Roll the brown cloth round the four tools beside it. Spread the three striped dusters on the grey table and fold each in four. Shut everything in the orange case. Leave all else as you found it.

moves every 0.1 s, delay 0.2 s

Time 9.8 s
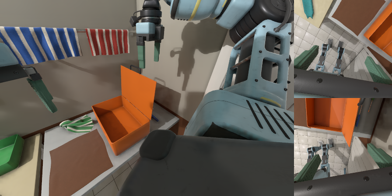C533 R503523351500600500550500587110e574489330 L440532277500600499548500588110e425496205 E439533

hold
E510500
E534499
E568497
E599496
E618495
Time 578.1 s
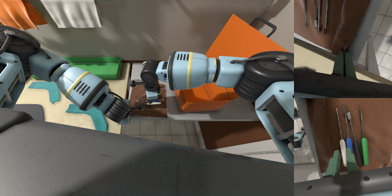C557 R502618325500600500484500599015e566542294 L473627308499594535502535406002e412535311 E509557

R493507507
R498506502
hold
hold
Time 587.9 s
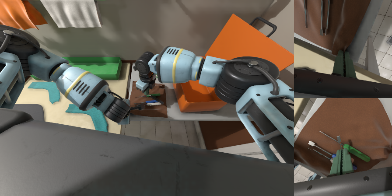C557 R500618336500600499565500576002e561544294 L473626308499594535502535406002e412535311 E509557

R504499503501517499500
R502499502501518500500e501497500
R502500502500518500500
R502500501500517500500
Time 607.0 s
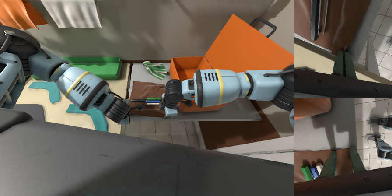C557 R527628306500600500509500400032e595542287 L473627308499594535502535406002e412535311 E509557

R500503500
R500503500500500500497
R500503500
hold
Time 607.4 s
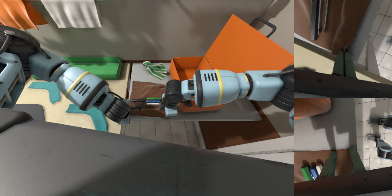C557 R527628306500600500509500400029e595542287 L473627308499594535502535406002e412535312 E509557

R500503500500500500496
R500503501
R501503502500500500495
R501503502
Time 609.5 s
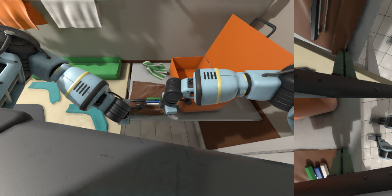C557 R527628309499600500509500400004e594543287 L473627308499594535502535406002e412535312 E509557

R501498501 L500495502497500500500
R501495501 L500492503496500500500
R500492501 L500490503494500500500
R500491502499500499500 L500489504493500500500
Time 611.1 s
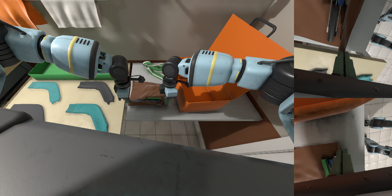C557 R528617320501597475509475404003e586541290 L474614321500599486502486401002e407526309 E509557

R500504510491500500500 L500504511488500499500
R500505510492500500500 L500507512489500499500
R500505510492500500500 L501508512489500500500
R500506509491500500500 L501508511489500500500
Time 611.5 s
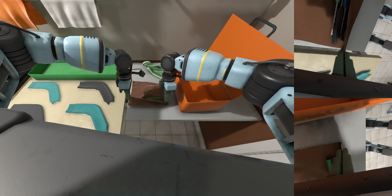C557 R528618324501593463509463408003e579545292 L474615326501595468502468405002e411532311 E509557

R501505508492500500500 L501507510490500500500
R500505506493500500500 L500508508491500500500e517511504
R500505504494500500500 L501508506493500500500
R500506503495500499500 L501508506494500500500
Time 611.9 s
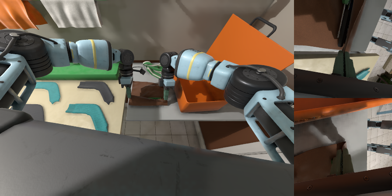C557 R528620328501588452509452413003e568550293 L474619331501589454502454411002e418539313 E509557

R501505503496500499500 L500508505494500500500
R500504502496500500500 L500506504495500500500
R500502502497500500500 L500504502497500500500
L500502501
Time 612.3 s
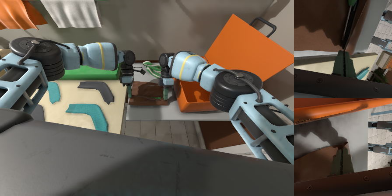C557 R528622330501584446508446416003e559554293 L474622333501584446501446416002e423543314 E509557

hold
hold
hold
R500500500500500500510 L500500500500500500510
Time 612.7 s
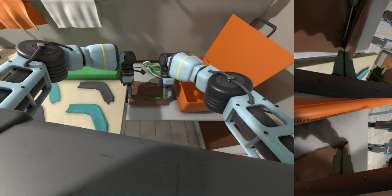C557 R528623330501584445508446417003e557554293 L474622333501584445502445416002e424544314 E509557

R500500500500500500513 L500500501500500500513
R500500501
R500500502500500501500 L500500501
R499501505501500501500 L500501503502500500500
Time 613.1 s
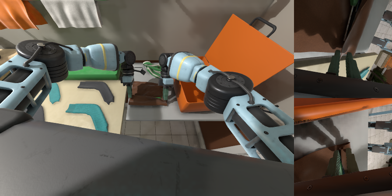C557 R528622330501584446508446416016e557554293 L474622333501584445502445416015e424544314 E509557

R499502508503500500500 L500501506503500500500
R499502510504500500500 L500501507504500500500
R500502512505500500503 L500501508505500500504
R499499513508500500500 L500497508508500500500
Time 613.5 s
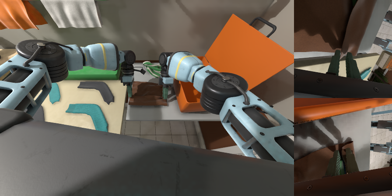C557 R528623334501586449509449415016e553555292 L474623335501586449501449414015e424544314 E509557

R498494512511500500500 L500493509511500500500
R498491510512497501500 L500491508512500501500
R498491508510493501500 L500492508511500501500
R498493506507488502500e509487502 L500494508508500500500e495488499
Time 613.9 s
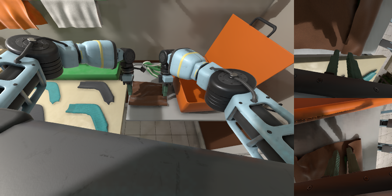C557 R527621338501592461511461408019e560551293 L474621339501592462501462408019e421539314 E509557

R498495504504484503503 L500497507506500500503e499491500
R498496503503483503500 L501499506504500500500
R498497503502483502500 L501498507504500500503
R498497504502482502500 L501498507504500500500
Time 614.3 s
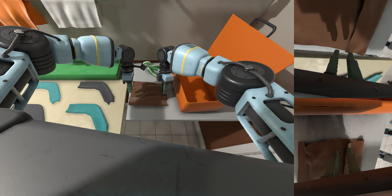C557 R526619340505595469531469410022e562547294 L474619342500596471502471404022e420536313 E509557

R498496504503482502500 L500499507504500500500
R498496504503482503500 L500499507504500500500
R498497504502482503500 L501498506504500500500
R498497504502482502500 L501498506504500500500
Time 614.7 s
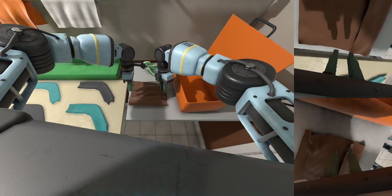C557 R526617342509596475556474421022e562545294 L474618345500597477502477403023e420535313 E509557

R498496504503482502503 L501499507505500500503
R498496504503482502500 L500498507505500500500
R498497503502483503500e502493501 L501498507504500500500
R498497504502483503500 L501498507504500500500
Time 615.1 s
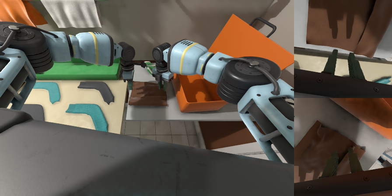C557 R525616344512598482576479438025e563544294 L475618348500599483501483401026e419533313 E509557

R498496505503482502500 L501499506504500500500
R497497504503482502500 L500499506504500500500
R497496504502482502500 L500498507505500500500
R498496504502482502500 L501498507505500500500
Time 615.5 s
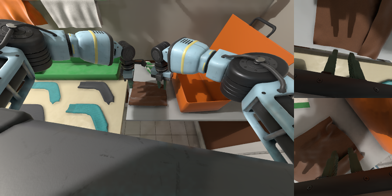C557 R524614345513599489590484460025e564541294 L475617351500599489502489401026e419532313 E509557

R497497504503482503500 L501498507504500500503
R497497504503483503500 L501498507504500500500
R498496504502483502503 L501498507504500500500
R498497504501482502500 L500499506503500500500
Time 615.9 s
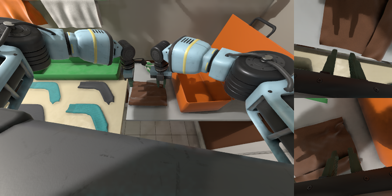C557 R522613347511599496598488485025e567540294 L476616354500600496502496400029e419531313 E509557

R499498503501482501500e502496500 L500499506503500500500e502496501
R501500503500482500500 L501500506
R502500504499482500500 L501501504
R502502503498482500500 L500503504
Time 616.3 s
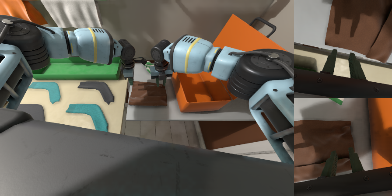C557 R522612348511599500599489512028e568539294 L476616357500600500501500400029e420530313 E509557

R502502503498482499500 L500502505
R503501504498482499500 L500502504
R503501504498482499503 L501502504500500500503
R502501504498482499500 L501502504
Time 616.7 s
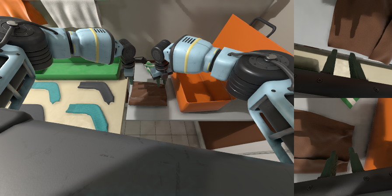C557 R523613350511599500592489538028e567540294 L476617358500600500501500400029e421532313 E509557

R502501503498482499500e498498500 L500502505
R503501503498482500500 L500502504
R503501504499483500500 L501502504
R503501504499483499500 L501501505
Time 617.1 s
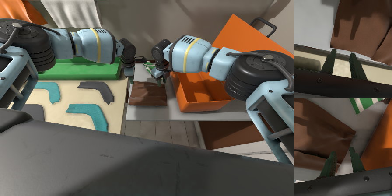C557 R524613351512599501578490562031e566540294 L476617360500600500501500400032e422533314 E509557

R503501504498482499500 L501502504
R502501504498482499500 L500502505
R502501504498482499500 L500502505
R502501503498482499500 L500502504
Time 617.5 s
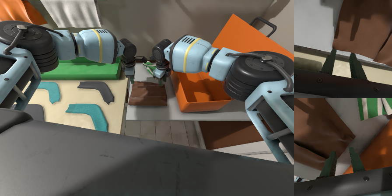C557 R526613353513599502558491581031e565541294 L476618362500600500501500400032e424534314 E509557

R503501503499482500503 L501502504
R503502504499482500500e500498500 L501502504
R503502504498482499500 L501502505500500500503
R502501504498482499500 L500502505
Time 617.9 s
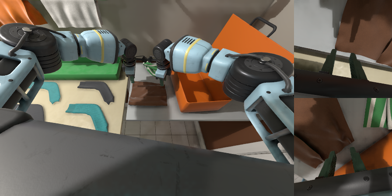C557 R527614355513599504534492594034e565541294 L476619364500600500501500400032e425535314 E509557

R502502503498483499500 L499503504
R502500503499486499500 L500501503
R501500502499490500500 L501501503
R501500501500495500500
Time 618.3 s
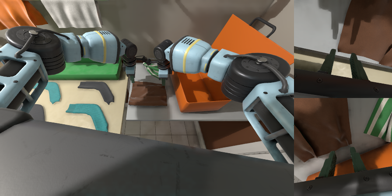C557 R527614356514599504510494599034e565542294 L476620366500600500501500400035e427537314 E509557

L500500500
R500500500500500500500
hold
hold
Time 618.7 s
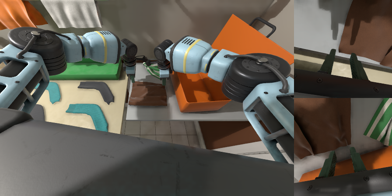C557 R528615357514599505505494600034e565542294 L477620366500600500501500400035e427537315 E509557

R500504501 L500503501
R501508501499499500500 L499505501500500500497
R501512502499499501500 L499507501
R501514502 L498507502
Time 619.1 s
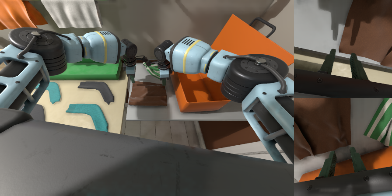C557 R528616357514599504504495600034e564543294 L476621367500600500501500400033e428538315 E509557

R501515502499499501500 L498508503
R502514502 L499508503
R501512502 L499507502500499500500
R501510501499500500500 L499506501
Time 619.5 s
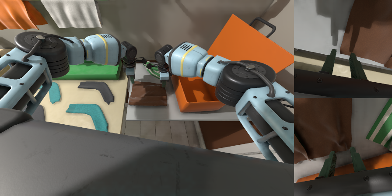C557 R529622358512599503503496600034e562548294 L476625368500600500501500400032e428540315 E509557

R500507501 L499504500
R500506500 L500504500
R500505500 L500504500
R500505500 L500504500
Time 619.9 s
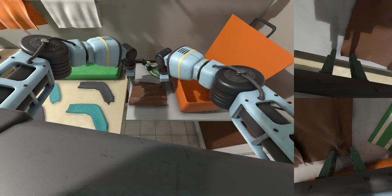C557 R529626358512599502503497600034e560550293 L475627368500600500502500400032e429542315 E509557

R500505500 L500503500
R500504500 L500502500e503497501
Le502497501
R500500500500499500497 L500500500
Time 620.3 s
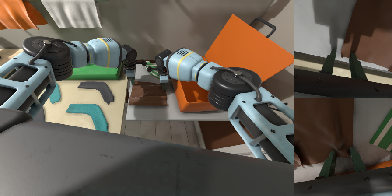C557 R529628358512599502503497600034e559552293 L475628368500600500502500400032e430542315 E509557

hold
hold
hold
hold
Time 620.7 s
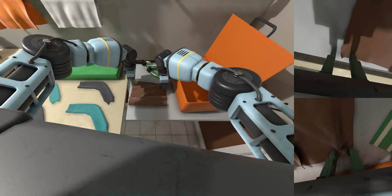C557 R529627358512599503502497600031e559551293 L475628368500600500502500400032e430541315 E509557

hold
R500501500500501500495 L500500499500500501494
R500501499500500500490 L500500498500500501489
L500500498
R500500499501500500494 L500500498500500500493
R500500499 L500500497
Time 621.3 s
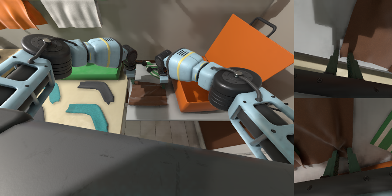C557 R529627358512599502502497600021e560551293 L475628367499600500503500400021e429541315 E509557

R501501499500500500495 L500500497500500500496
R501501498e500496501 L500500498
R500501498500500500497e501496500 L500500498500500500497
L500501497
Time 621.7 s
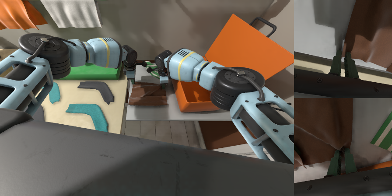C557 R529628357512599503503497600010e561550293 L475628366499600500502500400009e429541315 E509557

R500501499500500500495 L500502497
R500500499 L499502497
R500501499 L499502497
hold
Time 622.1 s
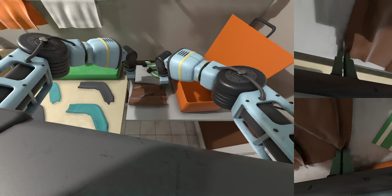C557 R529628357512599503503497600003e562550294 L476628365500600500503500400005e428540315 E509557

hold
hold
L500502499
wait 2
R500499499 L500501499500500500500
R500497499 L500499498501501500500
R501496499 L500497498
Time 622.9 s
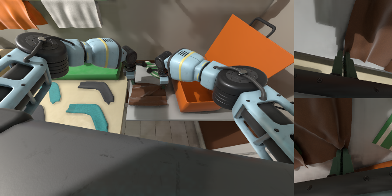C557 R529628356512599503503497600003e562550294 L476628365500600500503500400004e427540315 E509557

R500496499501500500500 L500496498501500500500
R500496499 L500495499501500500495
R500495498501501500500 L500494499
R500495498 L500495499501500500500
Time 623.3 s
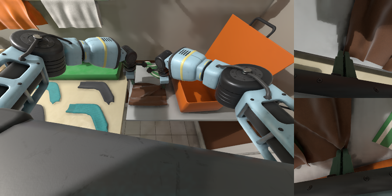C557 R529626356512599504503496600003e564549294 L476626364500600502502502400002e426538314 E509557

R500496499501500500500 L500496499
hold
hold
hold
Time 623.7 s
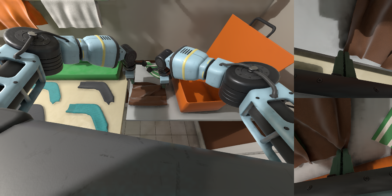C557 R529625355512599505503495600003e566547294 L476624364500600503502503400002e425537314 E509557

R500497499501500501500 L500495498501500500500
R500493497502500501500 L500490496502500500500
R501489496503500501500 L499483494504500500500
R501487495504500501500 L499479491505500500500
R500484494505499501500 L500476491505500500500e486477495
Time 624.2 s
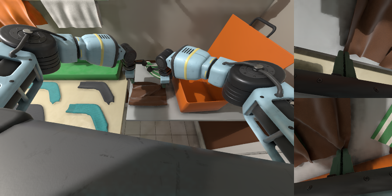C557 R529623354511599507503493600003e570545294 L476621362500600505502505400002e422533314 E509557

R500484494505499501500 L499477490505500500500e488477495
R500485493505500501500 L499478489506500500500
R500486492505500501500 L499479487506500500500
R501487490506500501500e517485496 L500481485506500500500
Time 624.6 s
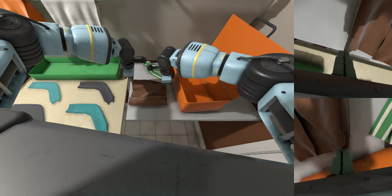C557 R529616351509599514503486599003e577539293 L475611358500599514502514401002e416524312 E509557

R501488489506500502500e518485495 L499482483506500501500
R501488488506500502500 L499482482506500501500
R501488489506499502500 L499483482506500500500
R501489488506499501500 L499485482506500500500
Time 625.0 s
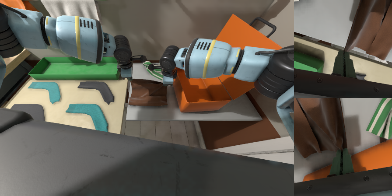C557 R529610347507597523503477597003e585533291 L475603351500597523502523403002e411516309 E509557

R501491487507499501500 L499487480506500500500
R500493485507498501500 L499490479506500501500e496486494
R500494485507498500500 L499493477507500501500
R501495485507498500500 L499494477507500500500
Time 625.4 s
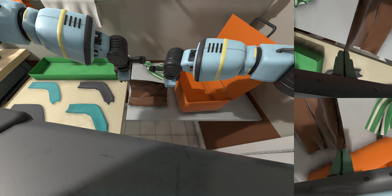C557 R529606341504595532502468595003e592530288 L475596343500595532502532405002e408511306 E509557

R501496485506498500500 L499494477506500500500
R501497488505498500500 L499496481505500501500
R501498492504499500500 L500497488504500501500
R501499496 L499498494
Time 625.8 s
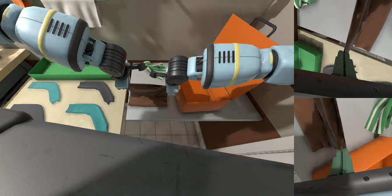C557 R529604334502591541499459591003e596528286 L475594333500591541501541409002e407508304 E509557

L499499498
hold
hold
R501501497502500500500e501497499 L500502495499500500500
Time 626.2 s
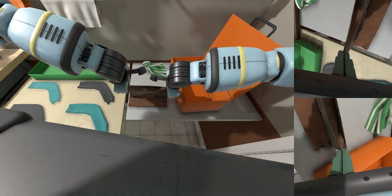C557 R529603332502590543499457590003e597528286 L475593330500590544501544410002e407507304 E509557

R501501492504500500500 L500504489497499500500
R501500487506499501500 L501505482496499500500
R502502483507499501500 L501506477495500500500
R501502482509500501500 L501507475494500501500e504501502
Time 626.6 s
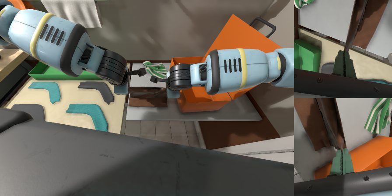C557 R529604330501588547499453588003e598528285 L475594328500591541502541409002e408508305 E509557

R501503483509500501500 L501509477494500501500e507499502
R501506483509500501500 L501512478495500500500e506503503
R501509483508500500500 L501514479496500500500
R500509485508500500500 L500515480496500500500
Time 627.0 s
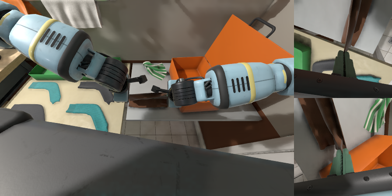C557 R529605322499582558499442582003e601531284 L476597317499594534502534406002e409509306 E509557

R500511485508500500500 L500517481496500500500
R500512486509500500500 L500518484
R500514488509500500500 L500519486501500500500
R500515490509500500500 L500520488503500500500
